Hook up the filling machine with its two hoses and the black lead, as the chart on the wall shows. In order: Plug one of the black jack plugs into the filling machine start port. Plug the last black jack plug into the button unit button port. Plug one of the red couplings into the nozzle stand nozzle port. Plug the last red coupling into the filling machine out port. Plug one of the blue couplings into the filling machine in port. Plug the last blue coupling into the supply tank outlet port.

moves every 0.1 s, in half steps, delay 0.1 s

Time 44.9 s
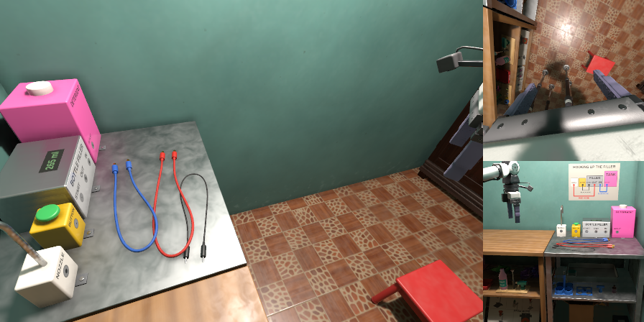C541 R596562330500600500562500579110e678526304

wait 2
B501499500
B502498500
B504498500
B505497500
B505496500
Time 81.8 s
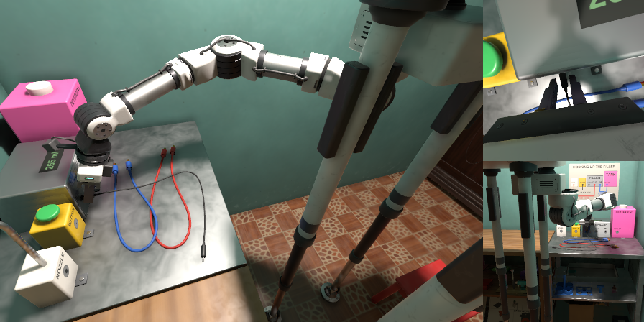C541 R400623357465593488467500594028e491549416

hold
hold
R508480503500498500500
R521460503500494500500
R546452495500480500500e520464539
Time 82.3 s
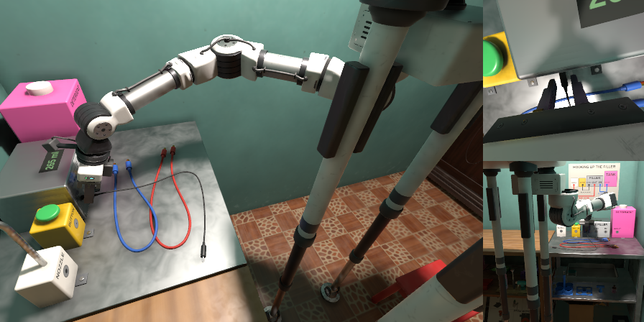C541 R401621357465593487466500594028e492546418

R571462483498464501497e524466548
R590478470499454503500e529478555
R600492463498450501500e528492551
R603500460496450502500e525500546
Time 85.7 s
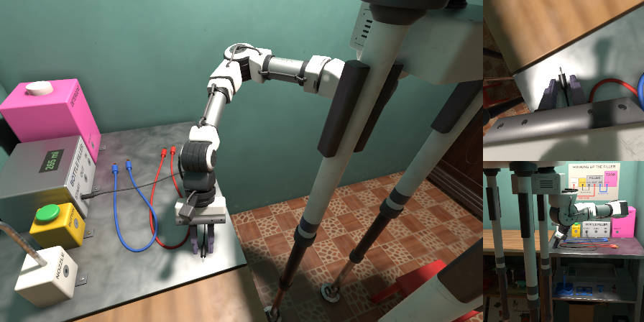C541 R479634324503589455400499493018e500558434

hold
hold
hold
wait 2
R502478499499504498500e500484500
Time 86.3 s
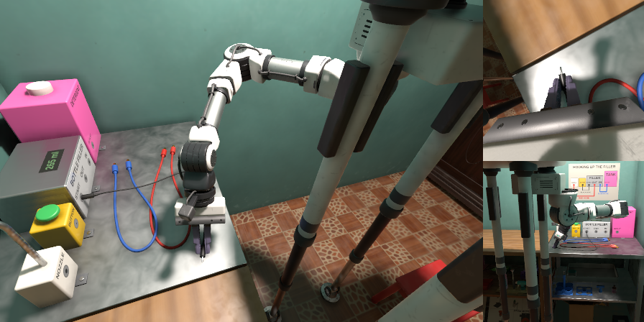C541 R479634324503589455400499493011e500558434

R498454501499512498500e501466508
R478430505500530500500e506448508
R457422511500546500500
R427440518500554500500
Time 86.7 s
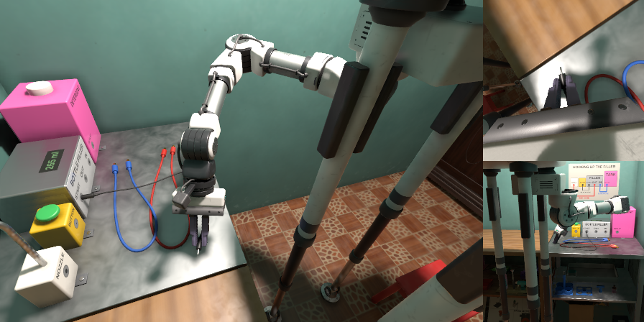C541 R475621325494589455401500512011e501549436

R403468524500558500500e502474499
R389488526500558500500e494480487
R387492527501558502500
R387494527501558502500
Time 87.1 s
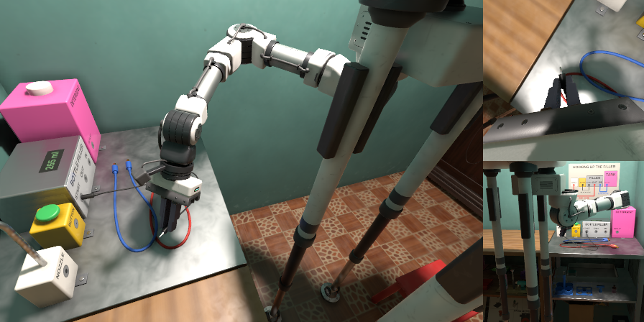C541 R453617330477589461414501551011e500544434

R388494529501560502500e482494471
R388494529501560502500e480494465
R390498528501558502500e479492459
R397512520501554502500e475504450
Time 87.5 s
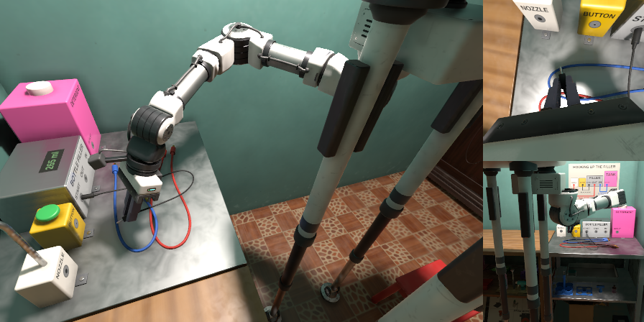C541 R430616337463589474443500582011e496544427

R408524511500550500500e472516443
R435534501500536500500
R461538496501518502500
R482524495501506502500
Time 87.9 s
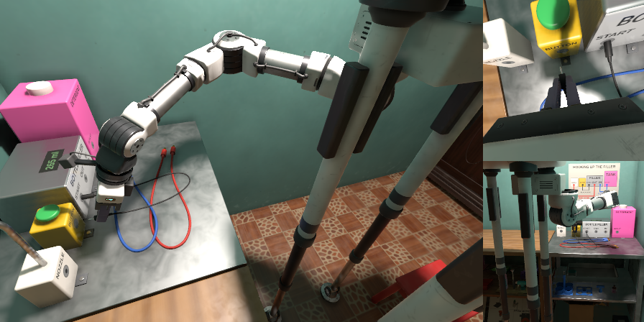C541 R416622338458589485466500594011e492548417

R495510498
hold
hold
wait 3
R487500501
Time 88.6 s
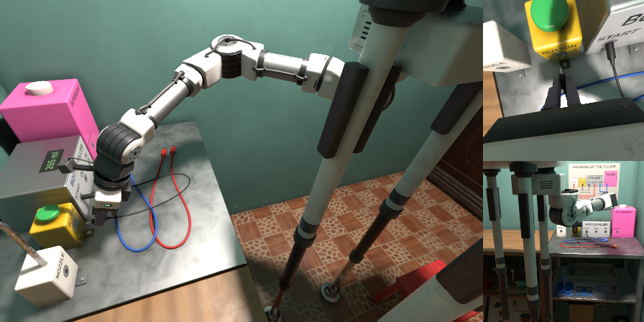C541 R415623338458589485467500594011e491549416

R475500503
R476500500
R483500497
R485500496
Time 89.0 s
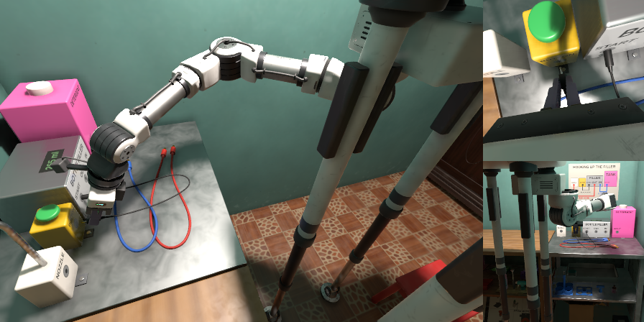C541 R411623338458589485467500594011e491550414

R486500493
R491500495
hold
hold
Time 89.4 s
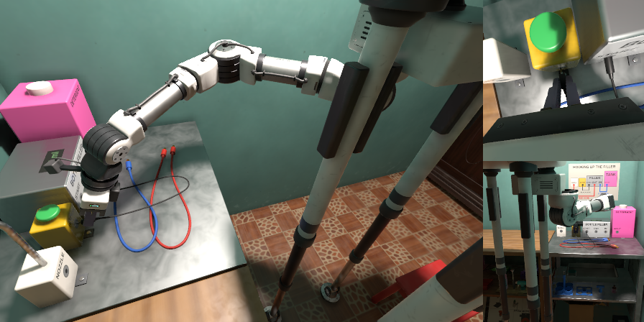C541 R409623337458589485467500594011e490551413

R491500495e499494492
R483500492
R483500492499500503500
R486500493
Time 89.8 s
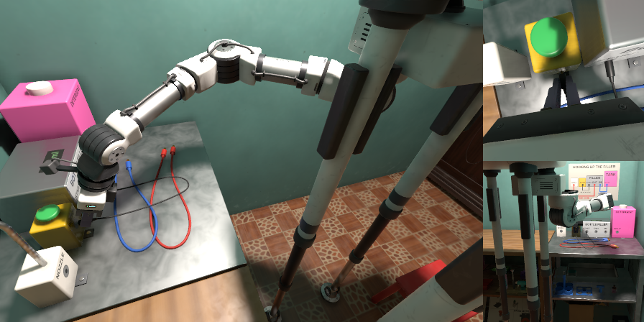C541 R407623337458589486467500595011e490550411

R483500492
R481500491497500503500
hold
R489500494498498505500
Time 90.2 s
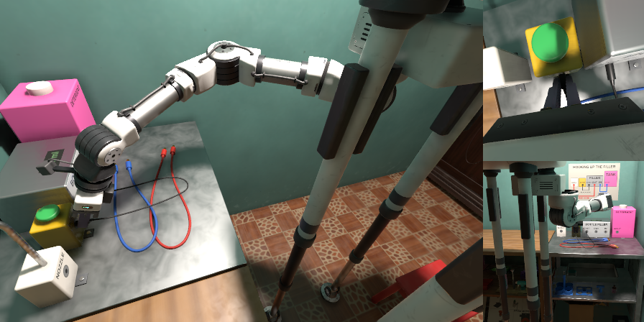C541 R406623336458589486468500595011e489551410

hold
hold
R494500496
R499500498
R502500499
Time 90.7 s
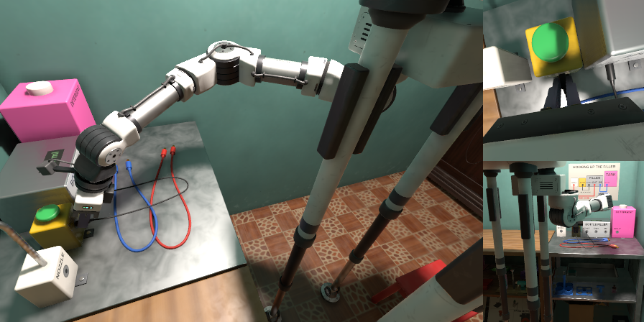C541 R406623336457589486467500595011e489551411

R504500498
hold
hold
R503498497500500500517
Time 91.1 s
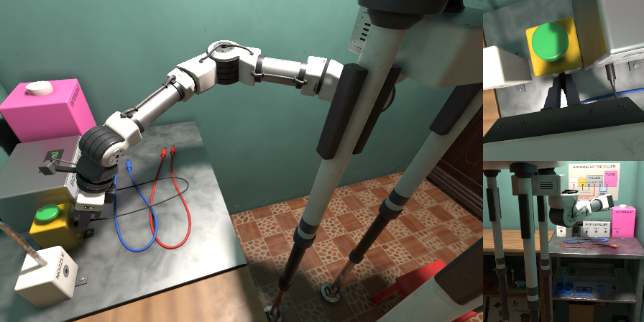C541 R406623336456588485467500595011e489551411

R501498497
hold
hold
hold
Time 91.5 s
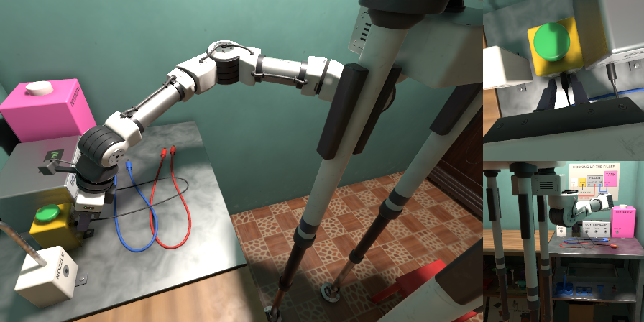C541 R406623336456588485467500595028e489551411

hold
hold
R511480506500502500500
R523458516500510500500
R529452544500530500500e516452535
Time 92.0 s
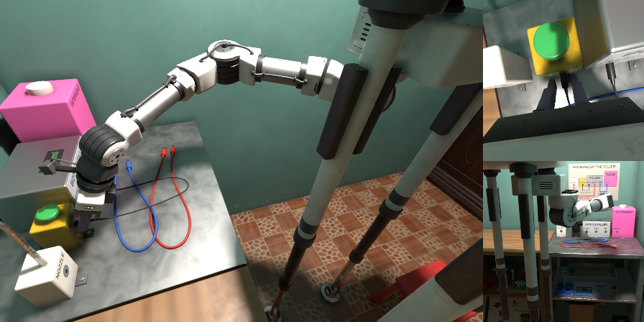C541 R408621337455588486468500595028e490548413

R532466571499552498500e516454535
R531482592499564498500e519460537
R530494599500566500500
R529500601502566499500
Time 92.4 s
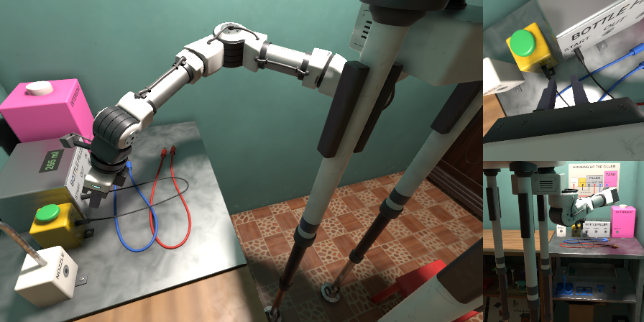C541 R414614352453588502505500600028e494540421

R527500602502566499500e515488528
R529502601499568498500e518486529
R529506603499568498500e517488527
R530508600500566500500
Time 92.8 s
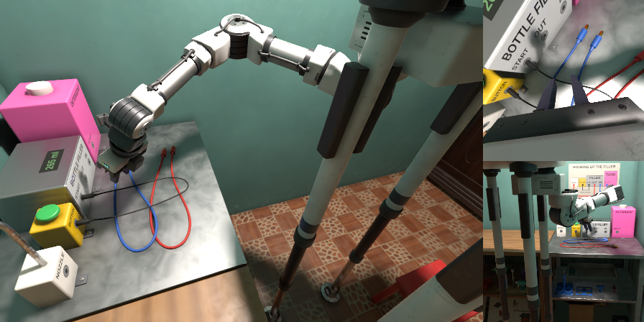C541 R421614373460589523550501586028e498538428

R530512600502566499500
R531516598502566499500e514508526
R530518599499566498500e513508525
R530518594500564500500e513510525
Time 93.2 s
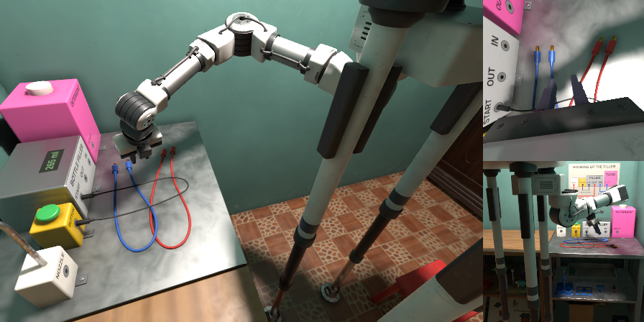C541 R427617394475589539585500553028e501539434

R528518586500560500500e513514523
R523516571500548500500e511512519
R517514552499534498500
R509508529500518500500
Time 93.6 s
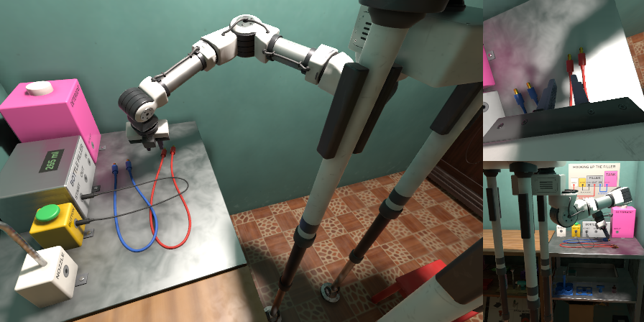C541 R433621410492589544599500517028e504541438

hold
hold
hold
hold
hold
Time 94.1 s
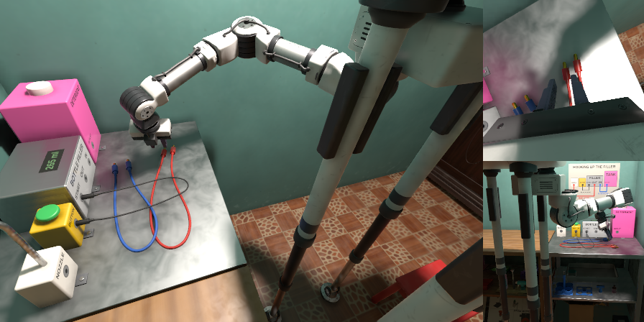C541 R433621412494589545599500512028e504542439

hold
R499520507502502499497
R500540513
R500552515500504500500
R500550513e495524498
